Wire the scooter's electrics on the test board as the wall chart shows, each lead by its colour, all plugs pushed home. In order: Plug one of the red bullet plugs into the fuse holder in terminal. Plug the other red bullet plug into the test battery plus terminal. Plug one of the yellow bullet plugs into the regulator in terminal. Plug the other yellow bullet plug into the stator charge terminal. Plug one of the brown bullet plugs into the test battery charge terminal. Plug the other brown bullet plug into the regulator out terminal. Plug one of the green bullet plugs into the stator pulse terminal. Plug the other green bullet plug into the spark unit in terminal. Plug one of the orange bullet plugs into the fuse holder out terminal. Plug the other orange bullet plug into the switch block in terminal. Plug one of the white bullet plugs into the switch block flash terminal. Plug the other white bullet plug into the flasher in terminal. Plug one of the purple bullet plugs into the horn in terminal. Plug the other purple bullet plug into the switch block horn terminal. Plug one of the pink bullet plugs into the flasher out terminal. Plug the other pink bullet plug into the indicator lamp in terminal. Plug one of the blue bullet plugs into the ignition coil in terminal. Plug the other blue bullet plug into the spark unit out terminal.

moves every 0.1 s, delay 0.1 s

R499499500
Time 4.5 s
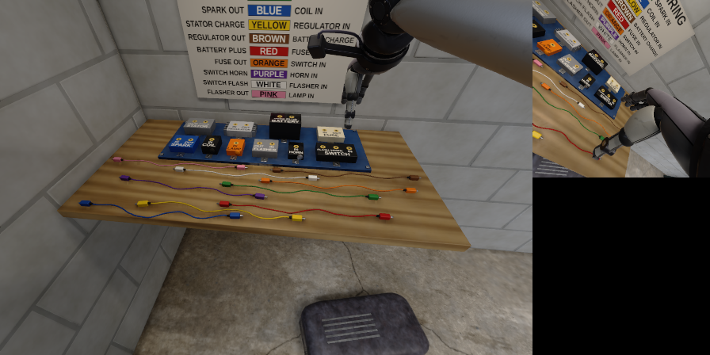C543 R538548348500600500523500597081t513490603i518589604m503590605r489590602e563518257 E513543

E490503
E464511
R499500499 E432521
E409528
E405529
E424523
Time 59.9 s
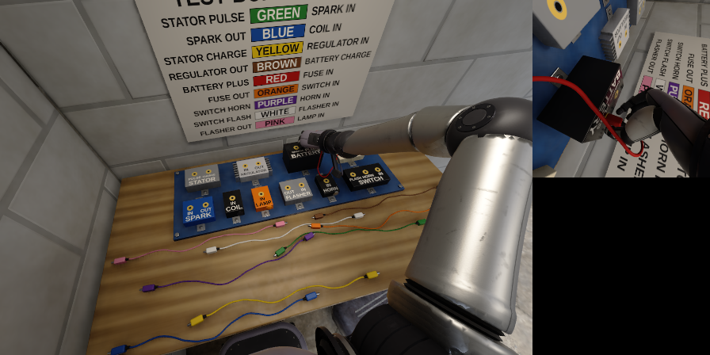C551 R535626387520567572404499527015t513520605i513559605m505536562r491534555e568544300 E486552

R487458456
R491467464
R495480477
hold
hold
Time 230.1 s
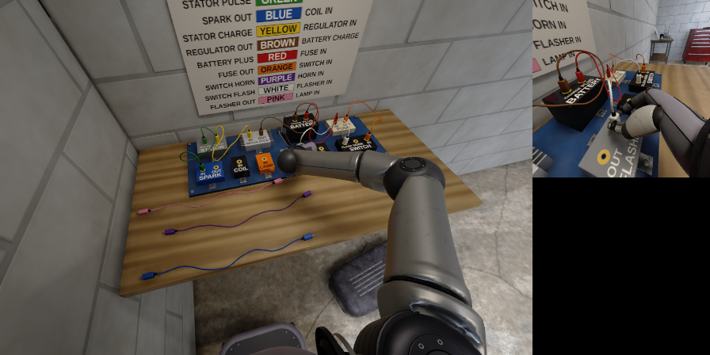C551 R530637393481562576597500524003t513529605i513551605m506537555r492535550e565578309 E486552

Rt499509497i501492497m500500499r500501498
Rt499510497i501490497m500500498
Rt500511496i502489496r500501498
R499501499500499500500t500515495i502486495
R500502499500495499500t501522491i504479491
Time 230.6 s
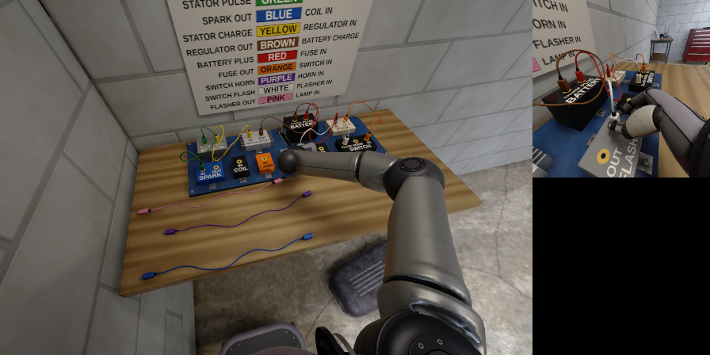C551 R530637393481562576597500524002t513529605i513551605m506537554r492536548e565579309 E486552

R500503500500491498500t501523490i504478490
R500504500500497497500t502523490
R498505500500506496500i504478490e489508504
R497506500501515496500
R496507500500519496500
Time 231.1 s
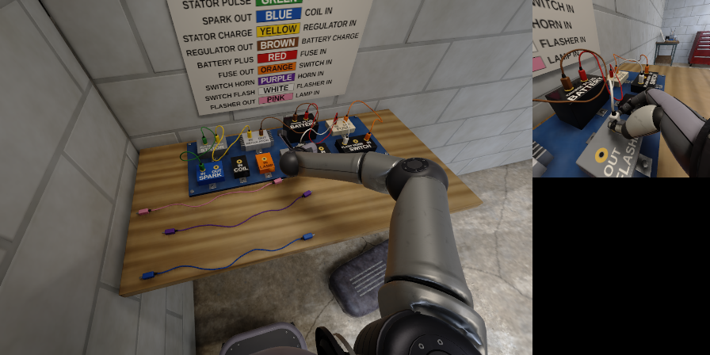C551 R530637394478562575596498529001t513530604i514551605m506537553r492536547e565579309 E486552

R497506499500515497500
R498505499
hold
hold
hold
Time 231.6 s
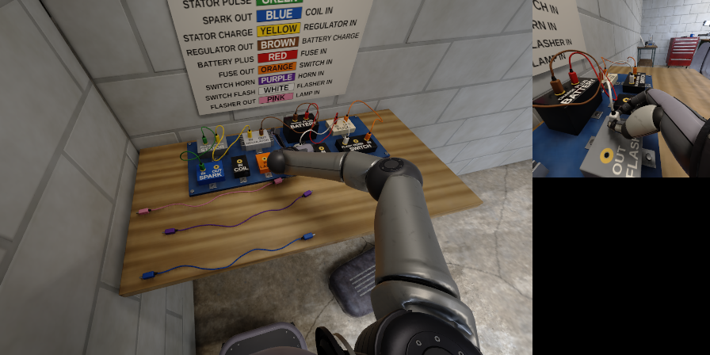C551 R529638394494562578599494512001t514530604i514551605m506537553r492536547e558581312 E486552

R501506500499493499500t500524489i504475488
R502507499500485498500t500526488i504474487
R503508499500478497500m500501499
R502509499500478498500
R500509499499489498500
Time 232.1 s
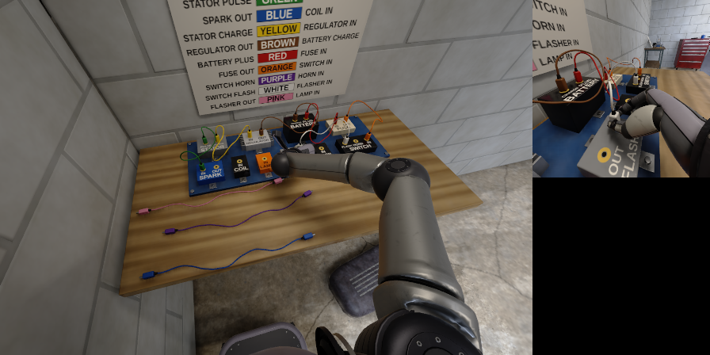C551 R530638394487561578597493522001t514530604i513551605m506538553r492536547e562580311 E486552

R498509499499504499500
R497509500498516500500
R498509500498520501500
R499507500498510502500
R500505500498497503500
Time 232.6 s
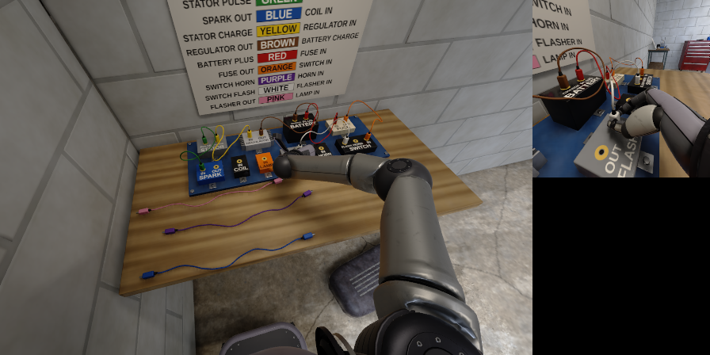C551 R530639394489562578598492520001t515531604i514551605m506538552r492536547e560581311 E486552

R502500500498491505500
R502495500497492508500
R501495500
Rt499526487i505474487
R499500499500500500500t499523489i504477489
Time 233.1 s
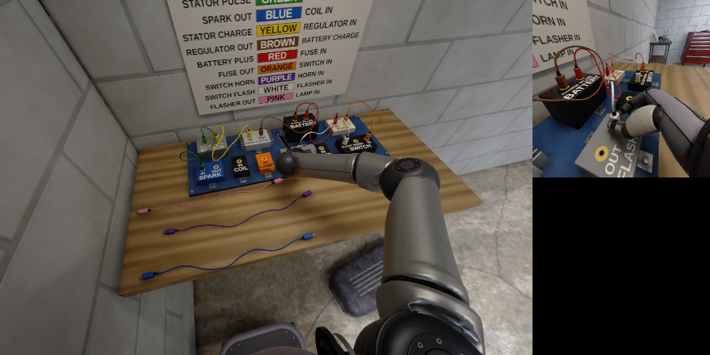C551 R530639393482563576597499524002t514530604i513550605m506538552r492536547e564579309 E486552

R499505499501500497500t498515494i503484494r500500499
Rt499512496i502487496
R499505499t499513495i502486495
Rt499516494i502483493
R499504500500500499500t499519492i503480491
